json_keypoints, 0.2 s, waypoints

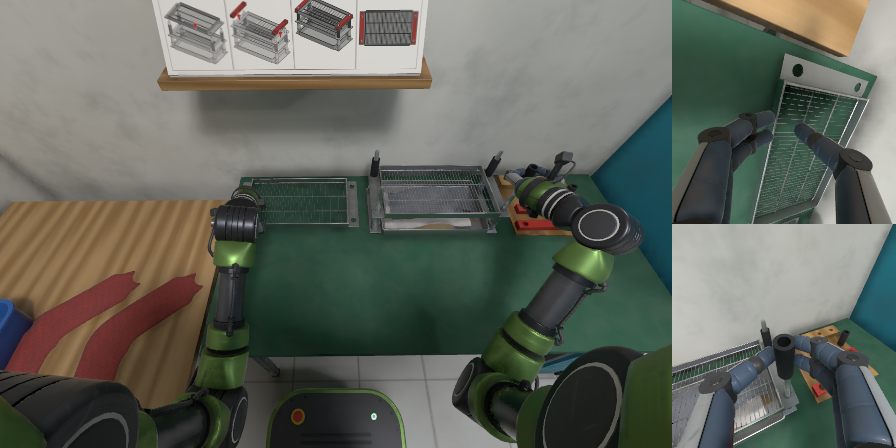R 582 -437 1022, 85 -33 -41, -34 -94 4, 16, tips 0 -16 145, 12 17 146, -12 16 146. L 585 213 853, 37 5 -93, 91 14 38, 22, tips 0 20 146, 12 -18 147, -12 -19 146. Base. Head 0 55. Camera 105 -1 1509, 57 0 -82, 0 -100 0
{"right": {"points": [479.8, -397.8, 1071.1, 588.1, -420.6, 1021.4, 575.8, -454.2, 1022.9], "thumb": [0.0, -16.3, 144.9], "index": [11.5, 17.2, 146.3], "middle": [-11.5, 16.2, 146.5]}, "left": {"points": [540.2, 206.5, 964.0, 604.3, 215.9, 860.9, 566.1, 209.9, 845.1], "thumb": [0.0, 20.1, 145.7], "index": [11.5, -18.5, 146.6], "middle": [-11.5, -19.0, 146.4]}, "base": [0.0, 0.0, 0.000], "head": [-0.001, 0.959]}

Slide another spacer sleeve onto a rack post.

{"right": {"points": [480.2, -397.7, 1065.2, 585.7, -426.9, 1014.8, 578.3, -446.9, 1015.6], "thumb": [0.0, -8.5, 141.9], "index": [11.5, 11.2, 144.0], "middle": [-11.5, 9.4, 144.4]}, "left": {"points": [540.0, 207.0, 963.8, 604.7, 216.2, 861.0, 565.9, 210.2, 844.8], "thumb": [0.0, 20.7, 144.8], "index": [11.5, -18.3, 146.8], "middle": [-11.5, -18.9, 146.4]}, "base": [0.0, 0.5, 0.000]}
